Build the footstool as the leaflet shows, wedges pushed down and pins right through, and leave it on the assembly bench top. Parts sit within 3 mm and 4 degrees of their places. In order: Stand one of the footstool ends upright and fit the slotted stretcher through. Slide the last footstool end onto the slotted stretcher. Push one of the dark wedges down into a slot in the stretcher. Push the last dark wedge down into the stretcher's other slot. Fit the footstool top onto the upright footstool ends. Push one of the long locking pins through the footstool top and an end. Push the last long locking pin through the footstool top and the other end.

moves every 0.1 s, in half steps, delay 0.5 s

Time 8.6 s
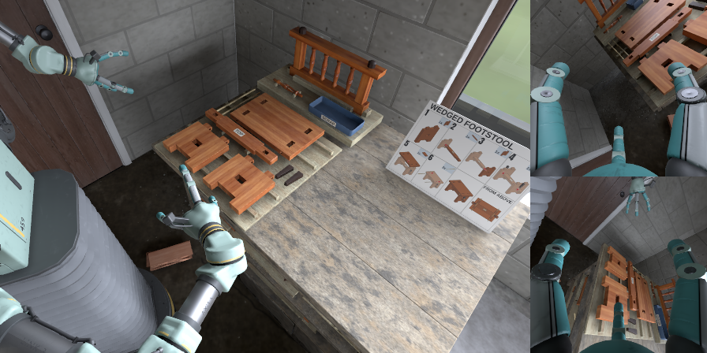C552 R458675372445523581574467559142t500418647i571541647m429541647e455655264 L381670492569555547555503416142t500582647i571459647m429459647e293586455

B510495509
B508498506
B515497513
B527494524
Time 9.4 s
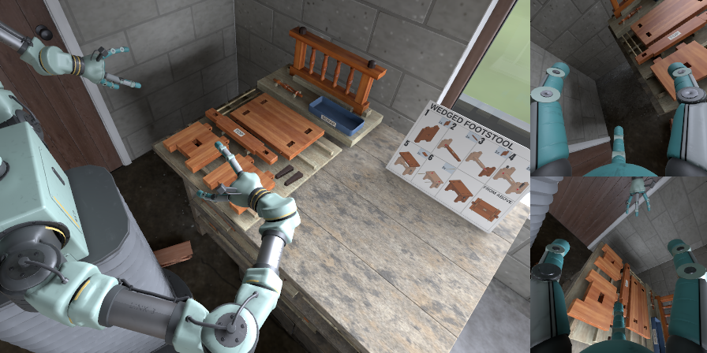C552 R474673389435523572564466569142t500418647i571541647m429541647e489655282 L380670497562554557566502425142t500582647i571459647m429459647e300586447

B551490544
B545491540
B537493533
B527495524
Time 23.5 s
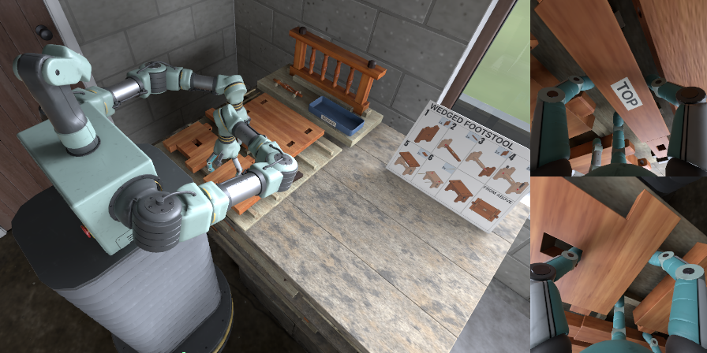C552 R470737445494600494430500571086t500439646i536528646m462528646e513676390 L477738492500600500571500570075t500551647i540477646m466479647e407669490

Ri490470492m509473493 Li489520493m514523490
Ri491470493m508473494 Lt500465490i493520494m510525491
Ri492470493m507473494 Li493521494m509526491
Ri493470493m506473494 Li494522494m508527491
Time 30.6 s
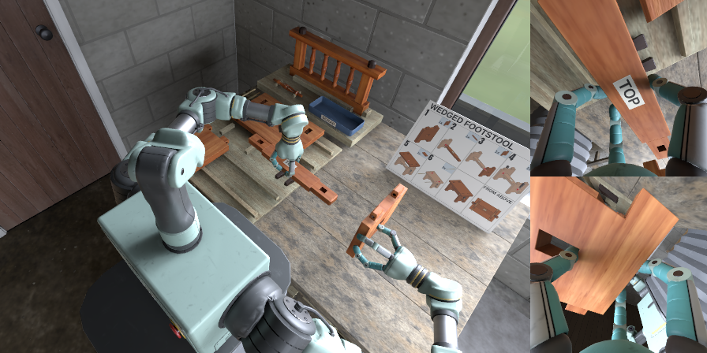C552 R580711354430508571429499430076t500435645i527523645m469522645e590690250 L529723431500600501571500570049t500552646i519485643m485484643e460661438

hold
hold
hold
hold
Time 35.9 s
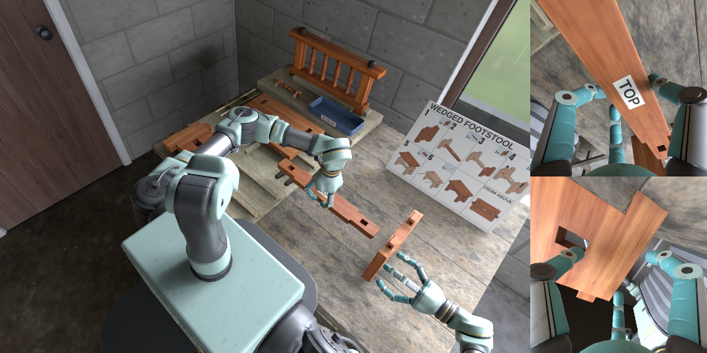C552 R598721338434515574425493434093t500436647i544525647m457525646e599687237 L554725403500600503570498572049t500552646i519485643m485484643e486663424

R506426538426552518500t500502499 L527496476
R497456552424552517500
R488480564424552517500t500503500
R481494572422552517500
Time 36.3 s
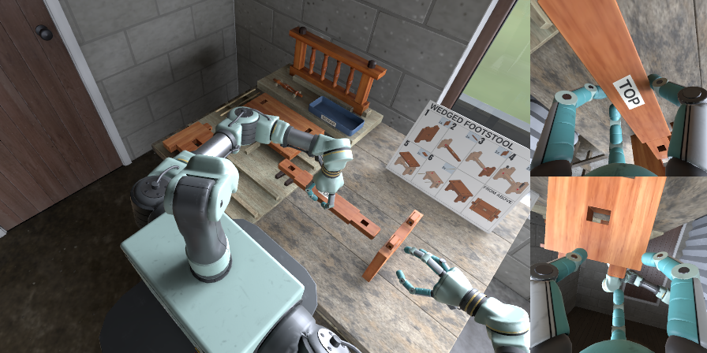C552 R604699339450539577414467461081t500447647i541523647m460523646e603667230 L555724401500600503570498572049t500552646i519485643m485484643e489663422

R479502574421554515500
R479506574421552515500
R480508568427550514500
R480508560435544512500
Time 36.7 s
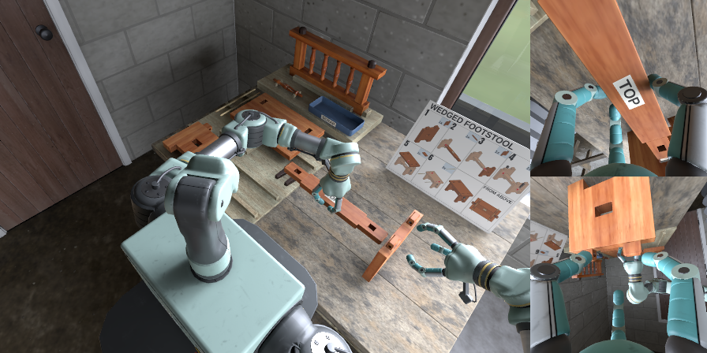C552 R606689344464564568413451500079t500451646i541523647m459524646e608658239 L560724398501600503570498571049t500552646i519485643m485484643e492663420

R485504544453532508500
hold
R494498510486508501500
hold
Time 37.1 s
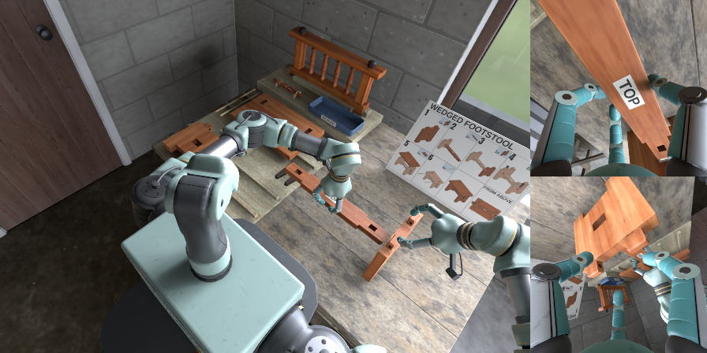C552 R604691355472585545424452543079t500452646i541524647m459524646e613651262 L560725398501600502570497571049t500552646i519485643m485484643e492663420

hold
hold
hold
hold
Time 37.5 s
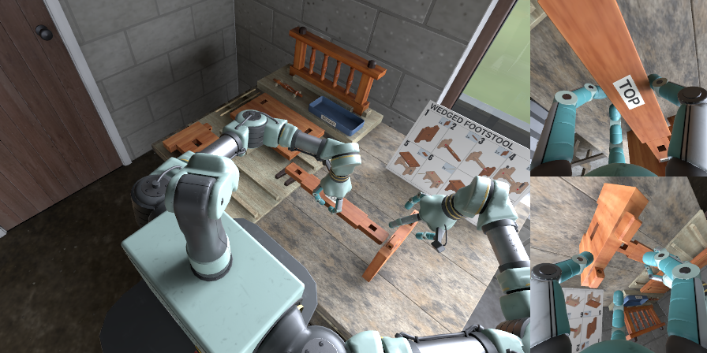C552 R602692361474592528435462565079t500452646i541524647m459524646e613646275 L560725398501600502570497571049t500552646i519485643m485484643e492663420

R496496501
hold
L496496501
hold
hold
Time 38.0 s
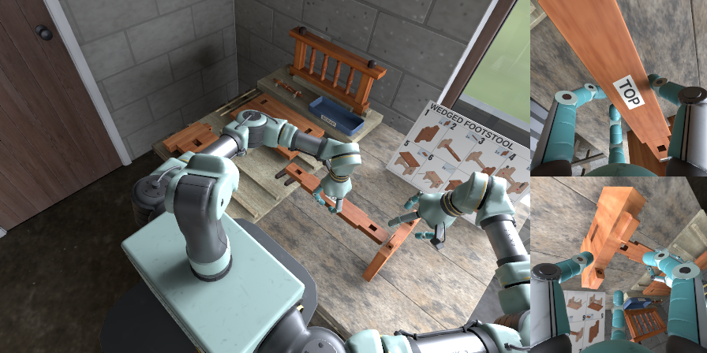C552 R602692361474593526435463566079t500452646i541524647m459524646e613646276 L560725398501600502570497571049t500552646i519485643m485484643e492663420

R498516498t500505500i496498500m504498500
R497536497502502500500
R497556497t500505500i496498500m504498500
R497564497t500505500i496497500m504498500
R497560497t500505500i496497500m504497500 L498494498
R495556497t500505500i496497500m504497500
R496548499t500505500i495498500m504498500
R496542499500500500500t500505500i495498500m504498500
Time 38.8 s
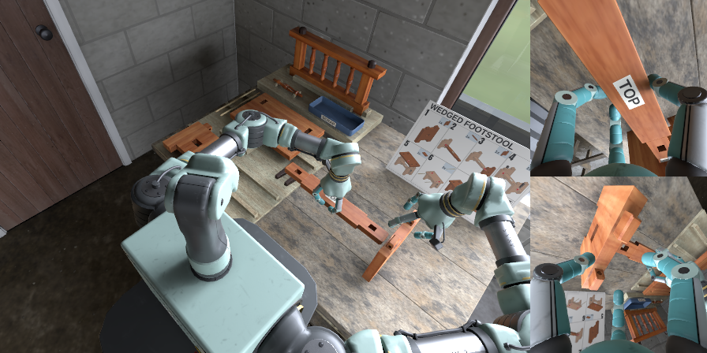C552 R602695361474593527435463567072t500456646i538522647m462522646e613649275 L560725398501600502570497571049t500552646i519485643m485484643e492663420

R496530499t500505500i495498500m504498500
Rt500505500i495497500m504498500
Rt500504500i496497500m504498500
Rt500504500i496497500m504498500
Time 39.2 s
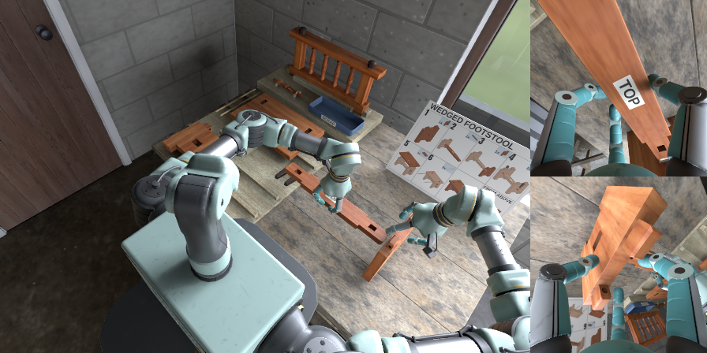C552 R602705361474593527436462567062t500461646i534519647m466520646e613654274 L560725398501600502570497571049t500552646i519485643m485484643e492663420

Rt500504500i495497500m504498500
Rt500499500m504498500
Rt500499500i495497500m504497500 L498496498
Ri495496500m504497500 L501496494
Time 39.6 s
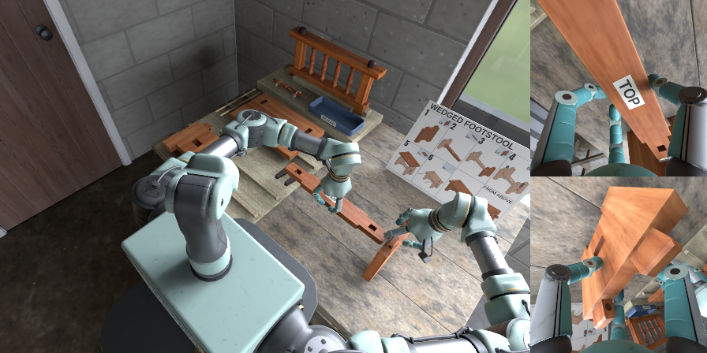C552 R602710361474593527436462567050t500468646i528517647m470517646e612656274 L560724398501600502570497571049t500552646i519485643m485484643e492663420

Ri495496500m504497500 L506496489
Ri495496499m504497500 L509496484
Ri494496499m504497500 L513496483
Ri494496499m504497500 L516496480
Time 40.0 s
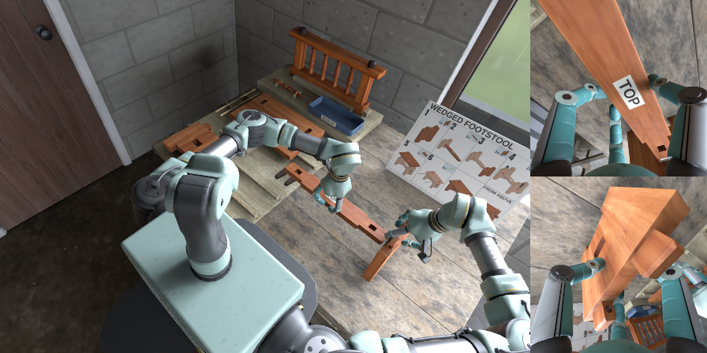C552 R602710361474593527436462567043t500469647i524515647m475515646e612656274 L560724398501600502570497571049t500552646i519485643m485484643e492663420

Rm505497500 L521496475
Ri495496500m505497500 L528496467
Ri495496499m505496499 L536496459
Rt500501500i494495499m506496499 L541496454
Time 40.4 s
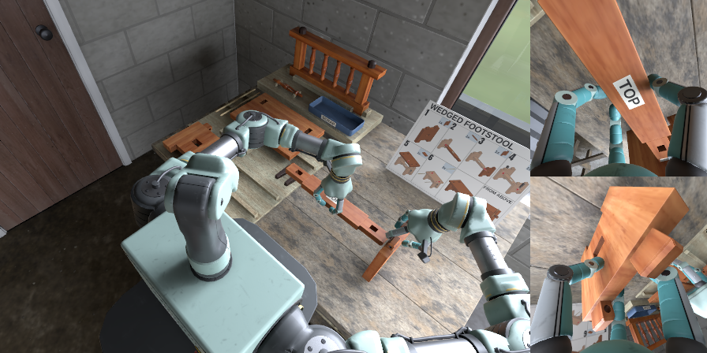C552 R602710361474593527436462567037t500468647i520512647m479513647e612656274 L561724397501600502570497571049t500552646i519485643m485484643e494663419

Ri494495499 L545494451502500500500t500462489m499526494
Ri494495499m505496499 L544494449
Rt500502499i494495499m505496499 L546494447
Ri493495498 L540496456
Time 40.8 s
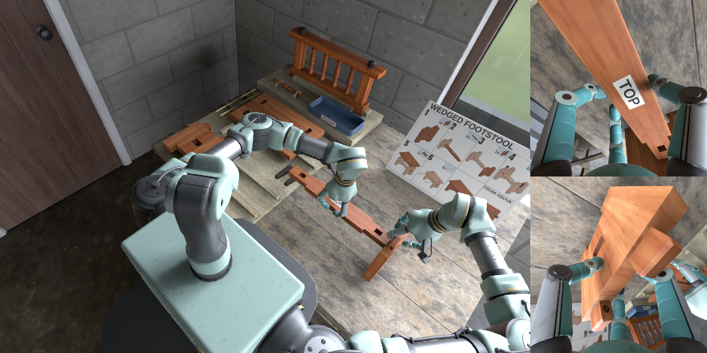C552 R602710361474593527436462567032t500467647i516511648m483511647e612656274 L564725393501600502570498571049t500552646i519485643m485484643e499663416

Ri493495498m505496499 L531496464
Rt500501500i494495499m505496500 L524496470
L519496475
Rt500501500m505496500 L514496481
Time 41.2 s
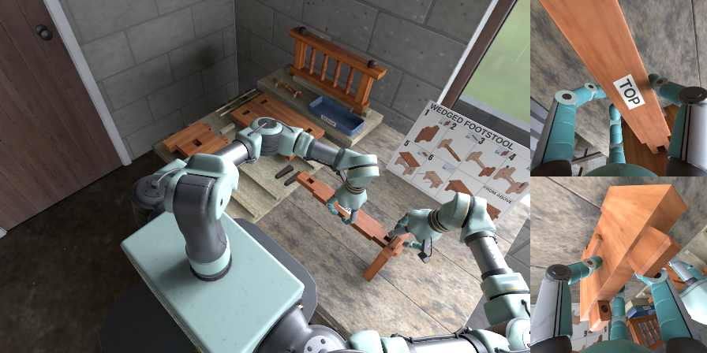C552 R602710361474593527436463567027t500465647i512508648m487509647e612656274 L571725386501600503570498572049t500552646i519486643m485485643e506663409

Rt500507499i492494495m507495496 L508496488
Rt500518494i480487484m519488485
Rt500529489i470481472m529483473
R496498501t500532487i468480468m531482470
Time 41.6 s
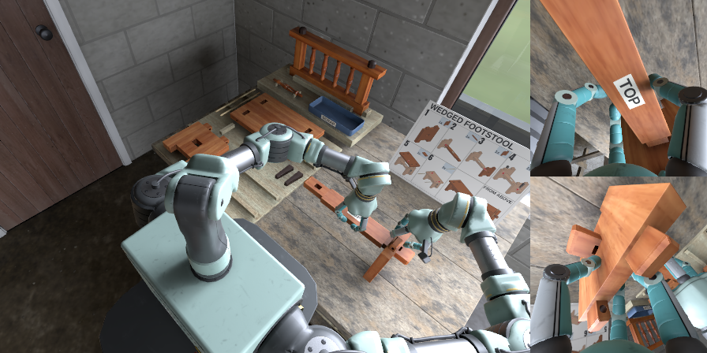C552 R602710361474593527436463567022t500463647i507506648m491506648e612656274 L576725381500600503570498572049t500553646i519486643m486485643e511663405

Ri469481470
Rm530482472 Lt500485499i505505499m496510498
Rt500530488 Lt500516499i509495500m492495499
Lt500519498i509495499m493496498
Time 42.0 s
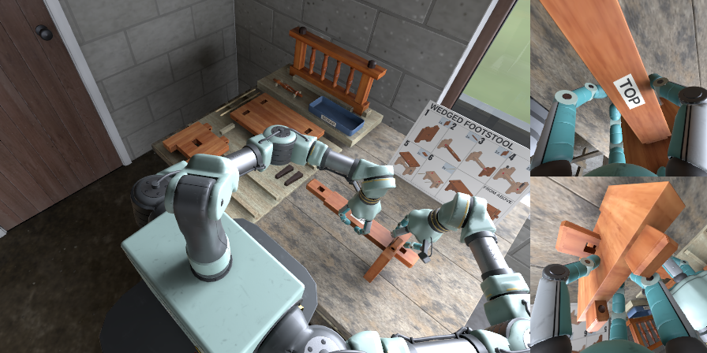C552 R602710361475593527436463567018t500463647i505504647m494504647e612656274 L578725379500600503570498572049t500553646i519486643m485485643e512663403

Lt500522496i509494499m493496498
Ri469480470 L496498501t500507499i512493501m488494501
Lt500495502i514494503m483493504
Lt500490503i510497503m485496504
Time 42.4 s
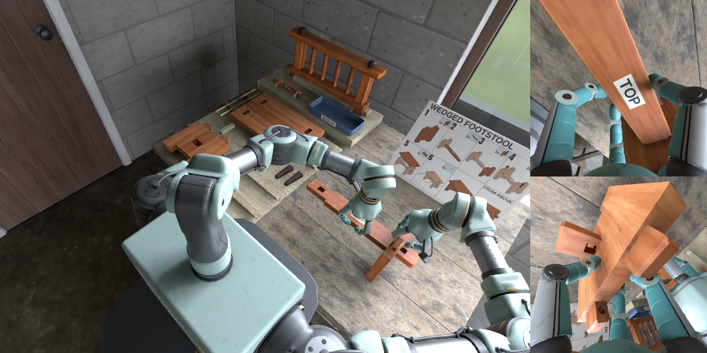C552 R603710361475593527435464567016t500464646i504504646m494504646e612656274 L578725379501600503570498572050t500554646i520485643m485485643e512663403

Li505499502m490498503
Lm495500502
hold
Lt500499500i500500501
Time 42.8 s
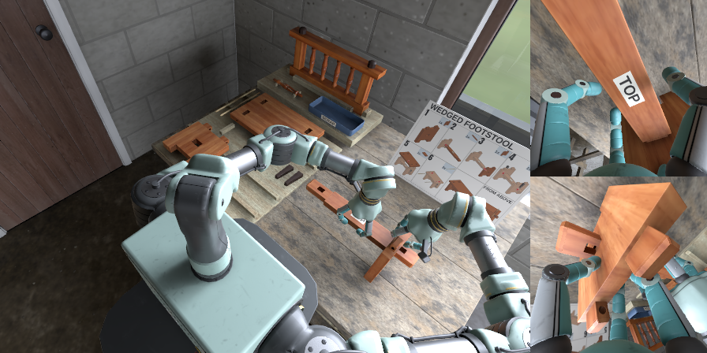C552 R602710361475593527435463567016t500464646i504504646m494504646e612656275 L578724379501600503570497571081t500573644i533478643m474479642e512663404

hold
hold
L496470501e502492500
L493444504500496500500
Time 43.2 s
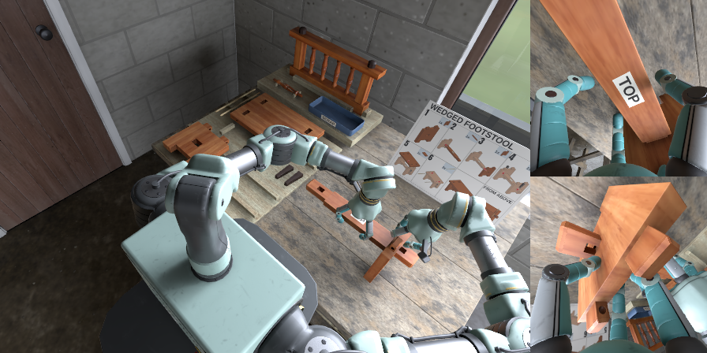C552 R602710361475593527435463567016t500464646i504504646m494504646e612656275 L578725379501600503570497571089t500564646i541476647m460476647e512663404

L471424525500480498500
L441424550498460498500
R500498498503500503500 L409444577498438498500
R499500496505500505500 L388464596498426498500
R501502496 L385484599498422500500
L391494592498426500500
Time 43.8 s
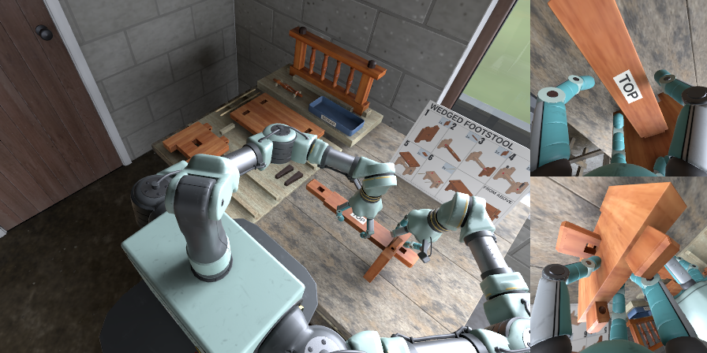C552 R602710361475593527435463567016t500464646i504504646m494504646e612656275 L577719380501600503568497573089t500564646i540476647m460476647e511660405

L400498586498430500500
L404500583500432500500
L402500585500432500500e399526543
L400502586500432500500e396528537
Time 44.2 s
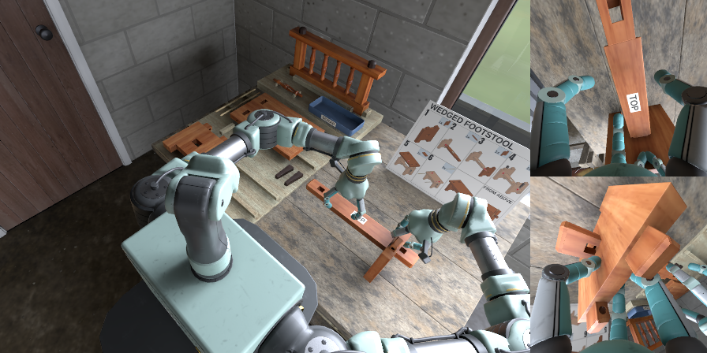C552 R602710361474592528436462567016t500464646i504504647m494504646e612656274 L563712393501600503540497592089t500564646i540476647m460476647e497658418

L402502585500434498500e397522533
L405504582500434498500e400514528
L402504585500432500500e396514523
L399504588498430500500
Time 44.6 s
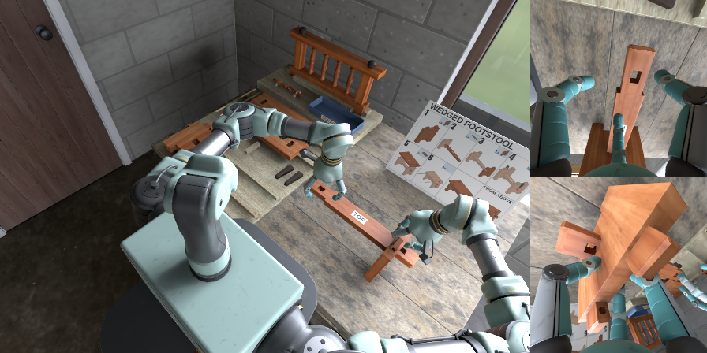C552 R603710360473592528436461566016t500465646i504505647m494505646e612657273 L548712406501600502504498600089t500564646i540476647m460476647e481661426

L402504583498432500500
L407506580500436500500
L405508582500434500500
L399508588500430500500
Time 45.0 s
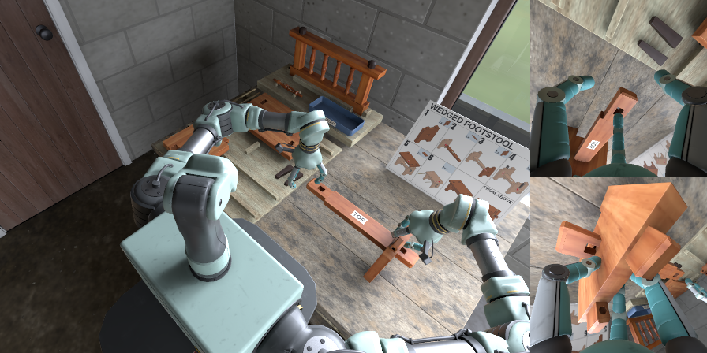C552 R603710361473592528436461566016t500465646i504505647m494505646e612657273 L534713419501600502468498595089t500564646i540476647m460476647e465664431

L402508585500432500500
L407508578500436500500
L405510580500434500500
L400512586500430500500
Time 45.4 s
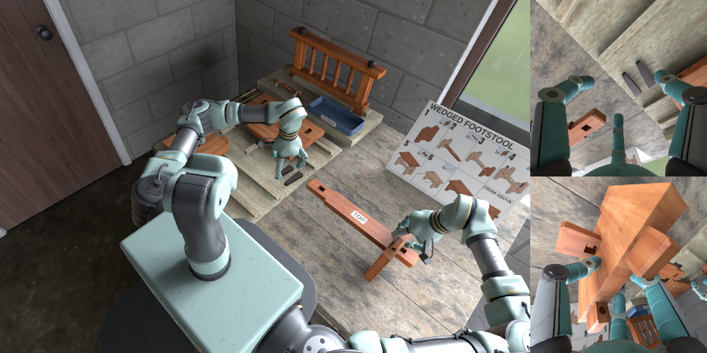C552 R603710361473592528436461566016t500465646i504505647m494505646e612656273 L519714432500600501437499578089t500564646i540476647m460476647e449666433

L402512585500430500500
L407512578500436500500
L407512580500434500500
L402516585500430500500
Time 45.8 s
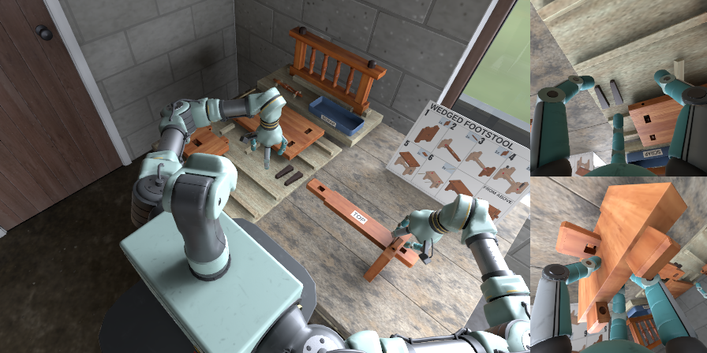C552 R602710361474592528436461566016t500465646i504505647m494505646e612656273 L505716445500600501414500551089t500564646i540476647m460476647e436667433

L402516585500430500500
L405516580500434500500
L407516580500436500500
L404516583500432500500
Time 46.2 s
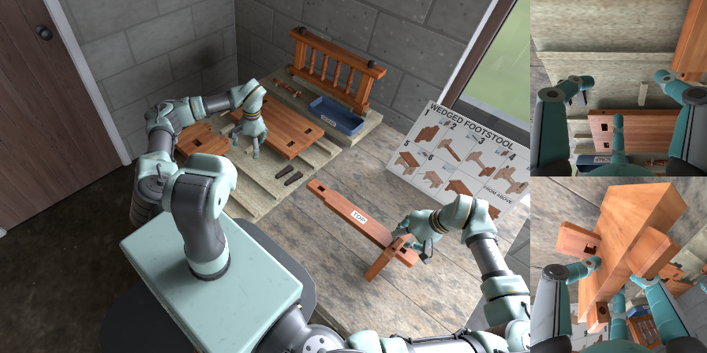C552 R602710361474592528436461566016t500465646i504505647m494505646e612656273 L490718458500600500402500518089t500564646i540476647m460476647e425667431

L393520591500426500500
L386524597500420502500
L393524591500424502500
L410520575502436502500
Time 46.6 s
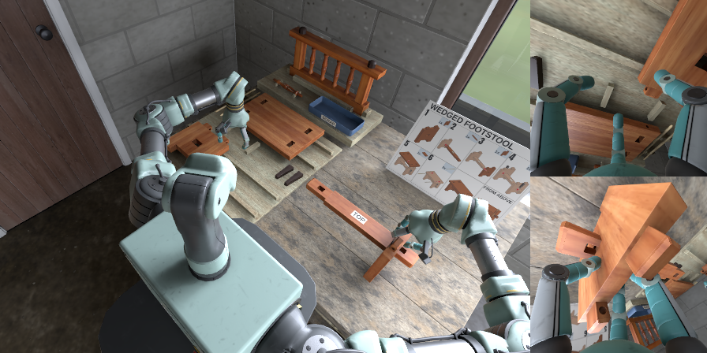C552 R602710361474592528436462566016t500465646i504505647m494505646e612656274 L475721471500600500402500481089t500564646i540476647m460476647e419667429

L441512548502458502500
L466504524
hold
hold
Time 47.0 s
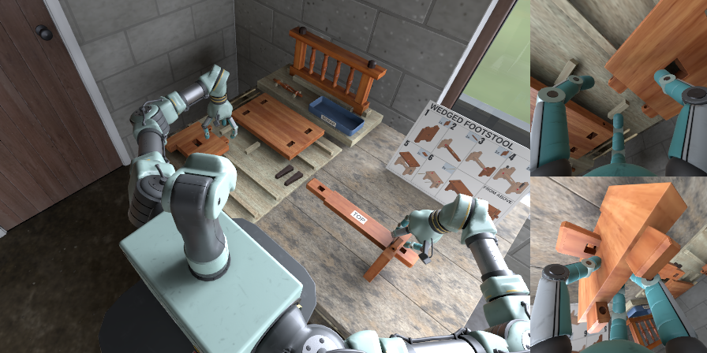C552 R602710361474592528436462566016t500465646i504505647m494505646e612657274 L459725486500600499417500444089t500564646i540476647m460476647e418668429

hold
hold
hold
hold
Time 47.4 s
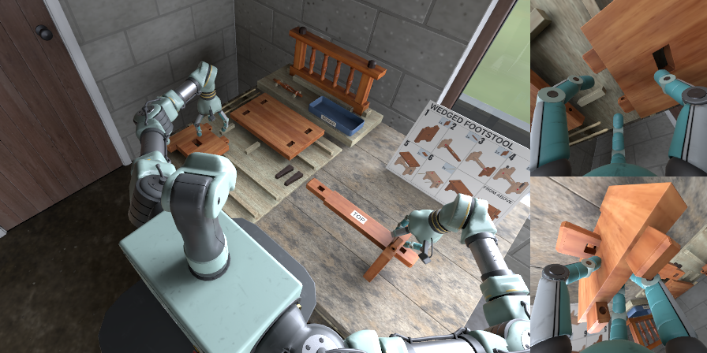C552 R602710361474592528436462566016t500465646i504505647m494505646e612656273 L452727493500600500428500430089t500564646i540476647m460476647e420668429

L503494495
L505494493
hold
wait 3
Lt500504501i488507500m511507500
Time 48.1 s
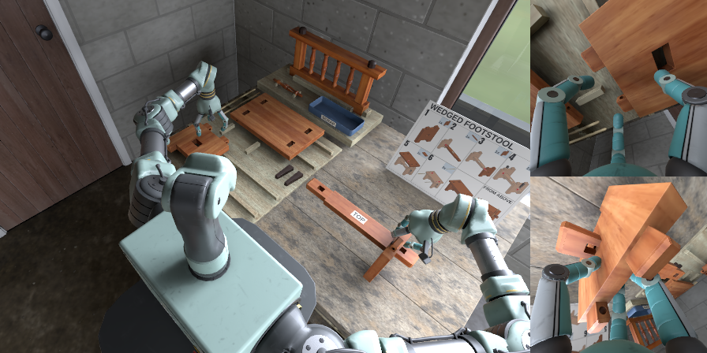C552 R602710361474592528436462566016t500465646i504505647m494505646e612656273 L452727493500600500428500430089t500564646i540476647m460476647e420668429

Lt500500503i491506502m509506502
Lt500501503i491506502m509506502
Lt500503501i490506501m509506501
Lt500507500i488507499m511506499
Lt500508499i488507498m512507498
Lt500508499i491505498m510505498
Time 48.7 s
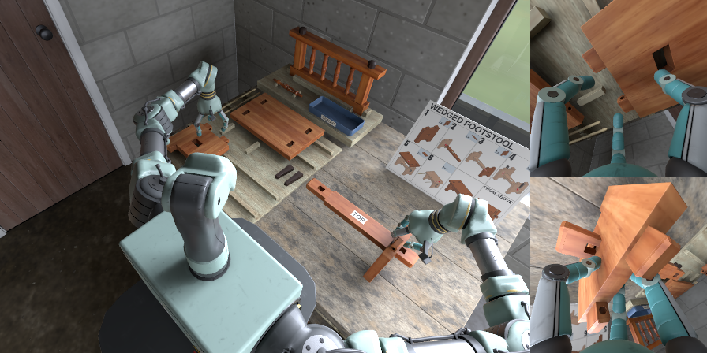C552 R602710361474592528436462566016t500465646i504505647m494505646e612656273 L452727492500600500429500430083t500566647i536479647m464479647e420668429

Lt500508499
Lt500507499
Lt500508498m501501500
Lt500508497
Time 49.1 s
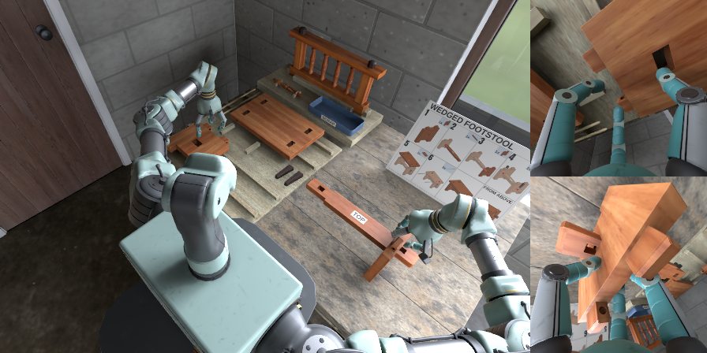C552 R602710361474592528436462566016t500465646i504505647m494505646e612656273 L452727492500600500428500430068t500570649i524486648m476486648e420668429

hold
hold
L503510495
L505526495
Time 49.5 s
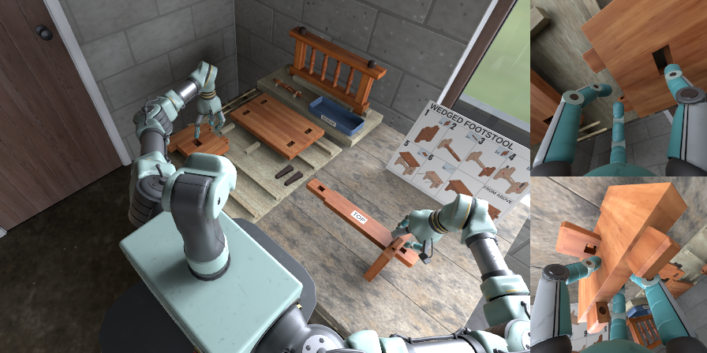C552 R602710361474592528436462566016t500465646i504505647m494505646e612656273 L452727492500600500428500430064t500580648i517490647m483490646e420668429

L505536495
L503540495
L503538495
L501534496
